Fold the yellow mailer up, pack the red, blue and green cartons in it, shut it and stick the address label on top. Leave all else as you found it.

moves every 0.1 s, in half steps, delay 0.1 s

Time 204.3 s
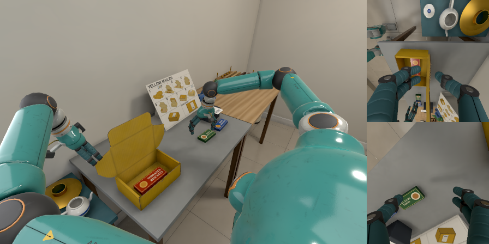C532 R532636456491599511407495464101t500441645i512558647m488558647e611562437 L427608370521594527423499564028t500523645i512478647m488478646e447566289

R564506576504470500500t500494500i500506500m500506500
R564506576504470498500t500498500i500502500m500502500
R562506576506470501500t500494500i500506500m500506500
R564506576506470501500t500498500i500503500m500502500e527494492
R564506576504470500500t500495500i500506500m500506500
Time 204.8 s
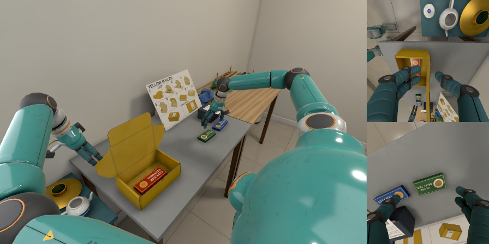C532 R549637477487598512420497440114t500434645i512565647m488565647e621562435 L427608370521594527423499564028t500523645i512478647m488478646e447566289

R562506576504470500500t500498500i500502500m500502500
R564508576506470499500t500495500i500505500m500505500
R560506573506470499500t500497500i500502500m500502500
R549504560504476500500t500496500i500504500m500504500
R538504543504482500500
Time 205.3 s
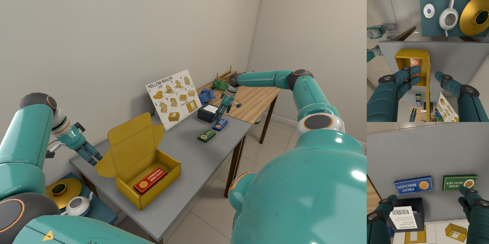C532 R565639497484598511439499421126t500428645i512571647m488571647e622565435 L427608370521594527423499564028t500523645i512478647m488478646e447566289

R520502524
hold
hold
hold
hold
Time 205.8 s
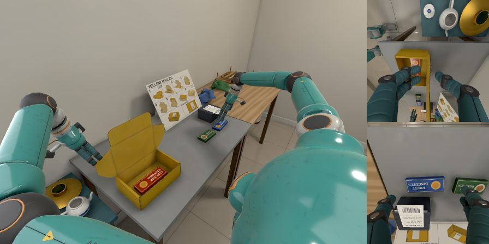C532 R569639502483598512444500417126t500426645i512573647m488573647e621566436 L427608370521594527423499564028t500523645i512478647m488478646e447566289

Rt500495498i500504498m500505498
Rt500486492i500514493m500515493
Rt500478485i500523486m500523486
Rt500478483i500524484m500524484
Rt500484487i500517488
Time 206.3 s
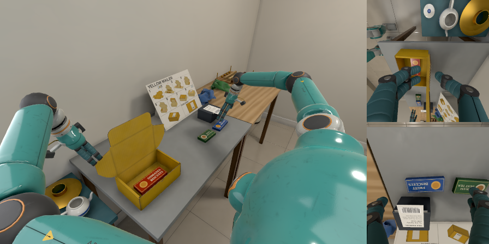C532 R569639502483598512444500417126t500406632i512593635m488594635e622566436 L427608370521594527423499564028t500523645i512478647m488478646e447566289

Rt500492493
hold
hold
R500506502
R500510502t500503503i500498502m500498502
R500512502i500496502m500496502
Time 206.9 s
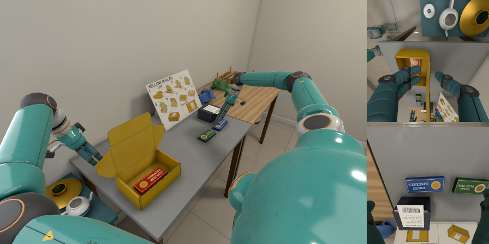C532 R569640502483598512444500417126t500398626i512602629m488602629e621567436 L427608370521594527423499564028t500523645i512478647m488478646e447566289

R502512504t500502502i500498501m500498501
R502512504t500506504i500496503m500496503
R500512504t500505504i500494503m500495503
R500512502t500504504
R500512502t500502503i500496502m500496502
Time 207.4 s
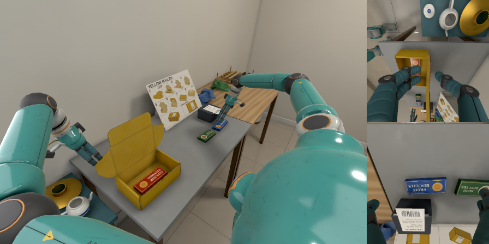C532 R569643503483598512444500417126t500405631i512595633m488596633e620568436 L427608370521594527423499564028t500523645i512478647m488478646e447566289

R500512504t500504503i500495503m500496502
R500512504t500506504i500495504m500496502
R500514504t500506504m500496502
R498516504i500495504m500494504
R496522506t500503503i500494504
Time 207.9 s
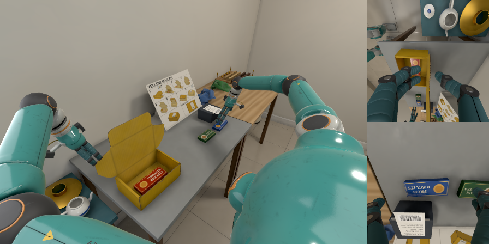C532 R569647504483598512444500417126t500411636i512589638m488590636e618571437 L427608370521594527423499564028t500523645i512478647m488478646e447566289

R493528509t500503502i500494504m500496503e477514506
R489544513t500504503m500496503e467522507
R483554515t500504503m500496503
R487554509t500502501i500497501m500499500
R496538506t500508504i500493503m500494503
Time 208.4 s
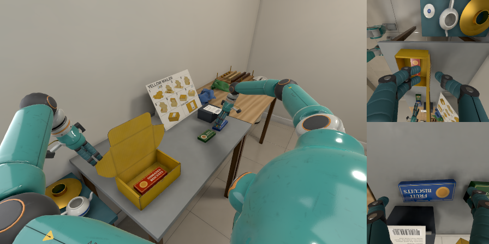C532 R565658507482598512444500417126t500416640i512582642m488583641e610578438 L427609370521594526423500564028t500523645i512478647m488478646e447566289

R500522500t500502501i500498501m500499501
Rt500505503i500496502m500496503
Rt500497499i500504499m500501500
Rt500501501i500499501m500497502
Rt500509503i500491503m500490504
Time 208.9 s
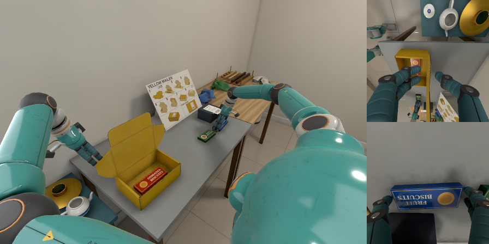C532 R565662507482598512444500417126t500419642i512580643m488580643e610580438 L427608370521594527423499564028t500523645i512478647m488478646e447566289

Rt500512503i500487503m500488503
Rt500510502m500490502
Rt500503501i500498501m500496501
Rt500500502i500494503m500495503
Rt500508504i500488504m500489504
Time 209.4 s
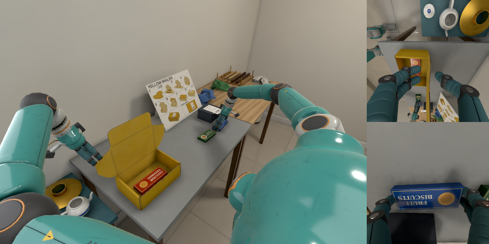C532 R565662507482598512444500417126t500427644i512571646m488571646e610580438 L427608370521594526423499564028t500523645i512478647m488478646e447566289

Rt500515505i500483504m500485504
Ri500487503m500488503
Rt500520506i500484502m500486502
Rm500486502
Ri500485502
hold
R502498500
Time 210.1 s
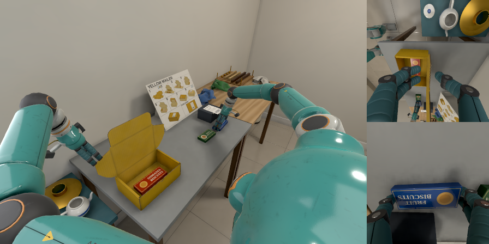C532 R565661507483598512444501417124t500426646i512567647m488567647e610580438 L427608370521594527423499564028t500523645i512478647m488478646e447566289

R504480496
R509454493
R511426485
R508412477
R493410469
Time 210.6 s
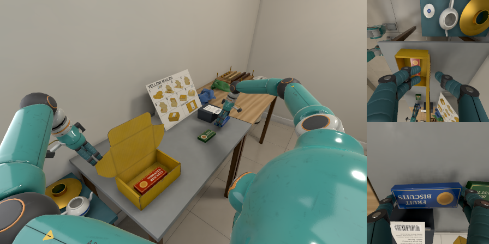C532 R568647504483598512444501417124t500426646i512567647m488567647e618570437 L427608370521594527423499564028t500523645i512478647m488478646e447566289

R475420464498500500500
R456444448
R445470435498502500500
R440488427498504500500e502480496
R438494424e498486498
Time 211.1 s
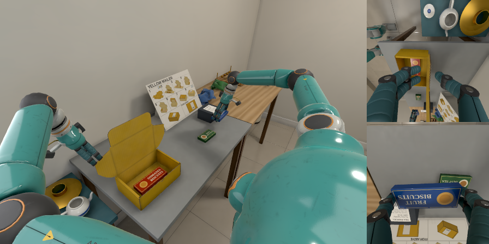C532 R556634489483598512442500418124t500426646i512567647m488567647e622562435 L427608370521594526423499564028t500523645i512478647m488478646e447566289

R436496422500502502500e492490501
R436500422
R436498424500504500500
R438498422498504500500
R438496424
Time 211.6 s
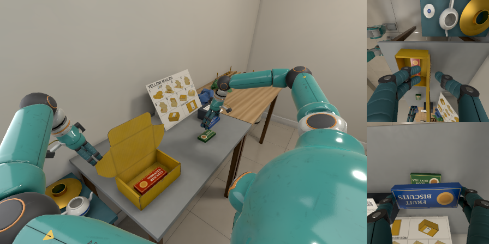C532 R540634468484598513440501420124t500426646i512567647m488567647e618561436 L427608370521594526423499564028t500523645i512478647m488478646e447566289

R438498424498502502500
R438498424498504502500e457500508
R438498424
R436498422500502500500
R438496424500504500500
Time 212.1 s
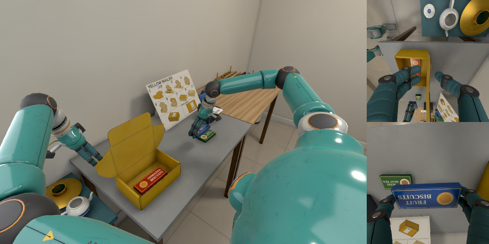C532 R523633447484598513438500422124t500426646i512567647m488567647e606562438 L427608370521594526423499564028t500523645i512478647m488478646e447566289

R436498424
R436500424
R436500426e424504496
R434500428500502500500e420502491
R432502428e417506487
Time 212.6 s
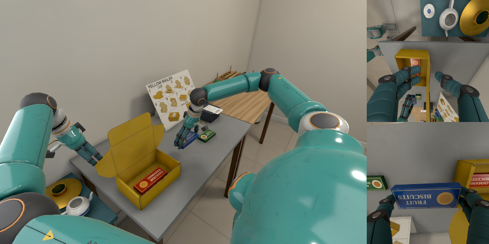C532 R506633427484598514436500423124t500426646i512567647m488567647e587564437 L427608370521594527423499564028t500523645i512478647m488478646e447566289

R432504430e417510483
R432500432e419508479
R432502430e418508473
R432504430e419510467
R432500432e421506461
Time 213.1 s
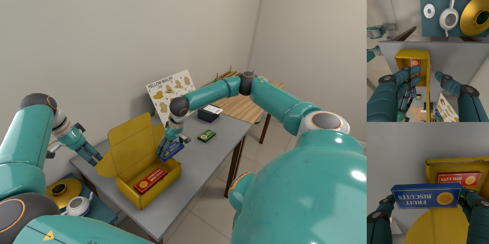C532 R487634407484598514436501423124t500426646i512567647m488567647e564566430 L427608370521594526423499564028t500523645i512478647m488478646e447566289

R432502430e421508457
R434504432e426508453
R445502443
R457498458
R478500478
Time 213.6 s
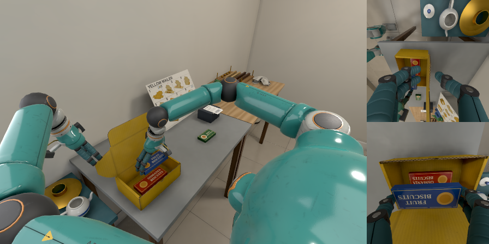C532 R472634391485598514436501423124t500426646i512567647m488567647e546568419 L427608370521594527423499564028t500523645i512478647m488478646e447566289

hold
hold
Rt500519505i500484503
R500504500
R496518506
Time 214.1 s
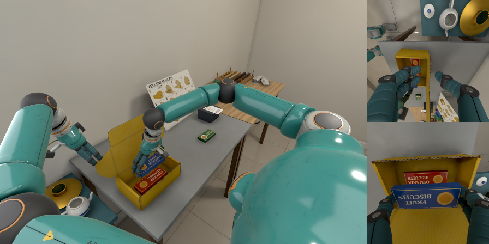C532 R471634390484598514436500423124t500426646i512567647m488567647e545569418 L427608370521594527423499564028t500523645i512478647m488478646e447566289

R493534511
R493552511
R493562507
R497566506
R498560502e497528494
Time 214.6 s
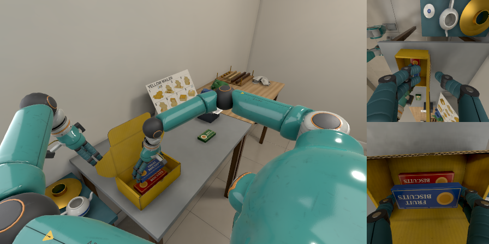C532 R469649393485598513436500423124t500426646i512567647m488567647e544577417 L427608370521594526423499564028t500523645i512478647m488478646e447566289

R500546500
R502532500t500514504i500488502m500490502
R500516498t500505502i500496501m500497501
R500504500t500499500i500501500m500501500
Rt500498499i500502500m500502500
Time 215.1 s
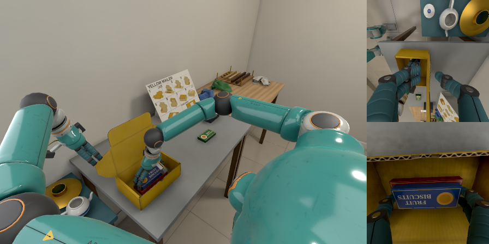C532 R469656393484598514436500423126t500424645i512568646m488568647e543581416 L427608370521594526423499564028t500523645i512478647m488478646e447566289

Rt500498499i500503500m500503500
Rt500497498i500504500m500504500
R500500500t500496498i500507499m500506499
Rt500498499
Rt500501501i500503499m500503499
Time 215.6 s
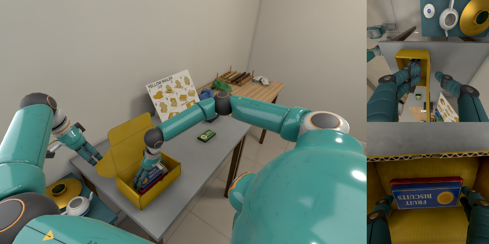C532 R469656393484598514436500423126t500420643i512577645m488576646e543581416 L427608370521594526423499564028t500523645i512478647m488478646e447566289

Rt500502501
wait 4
R500476500
R500450500
R502424500
R512414501
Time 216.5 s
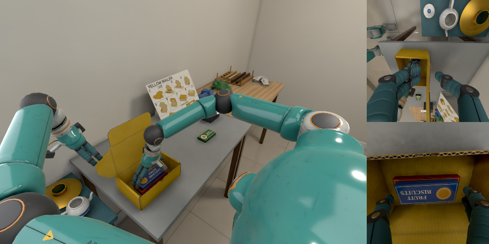C532 R469649393484598513436500423126t500422644i512577645m488576645e544576417 L427608370521594527423499564028t500523645i512478647m488478646e447566289

R531424517
R547446538498500498500i500499500e549460536
R559470557496502498500
R565490566496502496500
R568500570
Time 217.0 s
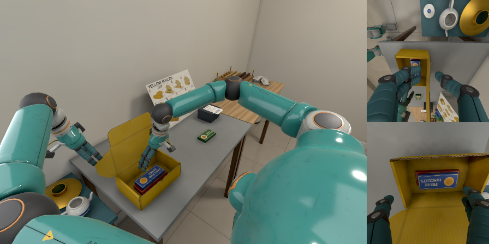C532 R480634402485598512436500423126t500422644i512576645m488576645e558567427 L427608370521594527423499564028t500523645i512478647m488478646e447566289

R568498572498500496500t500501501i500500501m500499501
R568498572
R568498572496500496500e576488527
R566500572m500499500e576488523
R566500574498502496500t500501500i500499500m500499500e571488516
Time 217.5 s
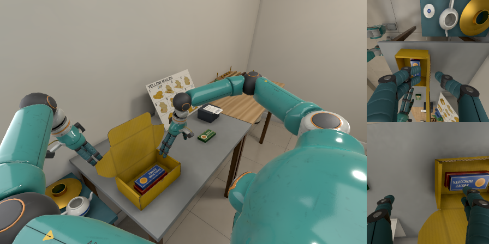C532 R499633421488599510436500423126t500423645i512576646m488576646e579565436 L427608370521594527423499564028t500523645i512478647m488478646e447566289

R566502576498502496500
R562502578i500499500
R560510577498500496500
R557510579498500496500t500501501
R557510581498502498500m500499500
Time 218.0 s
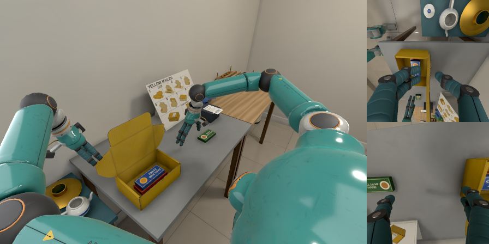C532 R516635442491599508435500424126t500424645i512575646m488575646e596565438 L427608370521594527423499564028t500523645i512478647m488478646e447566289

R557510581498502498500
R557510579498500496500
R557510579498500496500i500499501e528498498
R557512579e520498500
R556510577498502498500
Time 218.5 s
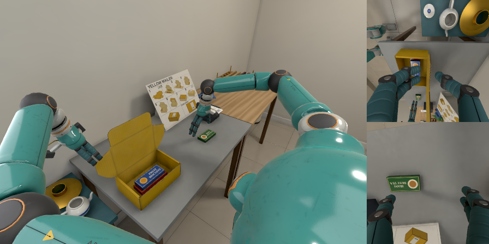C532 R531637464493600506435500424126t500425646i512575646m488574646e605565438 L427608370521594527423499564028t500523645i512478647m488478646e447566289

R547508564
R536506549500500498500
R520504528
hold
hold
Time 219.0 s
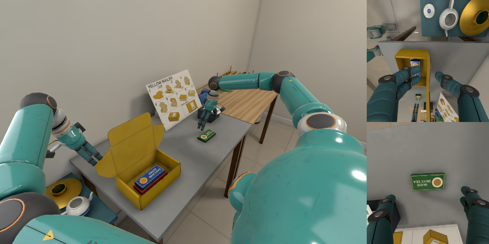C532 R540639477494600505434500424126t500425646i512574647m488574646e607567438 L427608370521594527423499564028t500523645i512478647m488478646e447566289

hold
R500516500t500501500i500499500m500499501
R502536500
R504556500t500504501i500497501m500496501
R504566502t500502500i500498500m500498500
